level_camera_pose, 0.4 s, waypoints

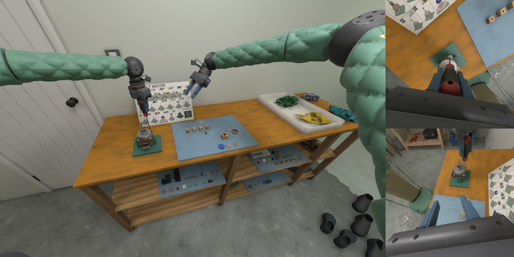R -15 299 670, -58 70 -42, -58 0 81, 50. L -264 359 615, 0 100 0, 84 0 -54, 33. Camera 1461, 0 63 78, 100 0 0
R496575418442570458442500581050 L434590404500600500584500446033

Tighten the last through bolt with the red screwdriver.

R496575418442570459442500581050 L434590404500600500595500532018
